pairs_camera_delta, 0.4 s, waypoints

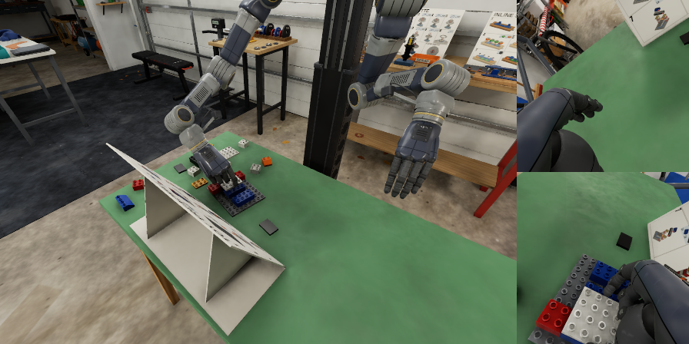R -99 24 797, 23 62 75, 63 49 -60, 40, tips 14 9 119, 16 84 120, 6 45 63, -10 43 57, -22 42 52. L 341 10 605, 2 77 63, 56 -53 63, 96, tips 15 12 123, 21 -106 124, 4 -106 125, -13 -107 122, -28 -104 102. Base. Camera 563, -2 -77 -63

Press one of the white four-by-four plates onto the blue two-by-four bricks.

R: position x=+0 y=-8 z=-7 rotation rx=+0.0 ry=+0.0 rz=-0.1 grip=+1 thumb thumb_x=+1 thumb_y=-1 thumb_z=-1 index index_x=+0 index_y=+1 index_z=+0 middle middle_x=+0 middle_y=+0 middle_z=+7 ring ring_x=+0 ring_y=-1 ring_z=+5 little little_x=+0 little_y=-1 little_z=+4 | L: position x=+0 y=+0 z=+0 | base forward=+0 left=+0 turn_left=+0.0
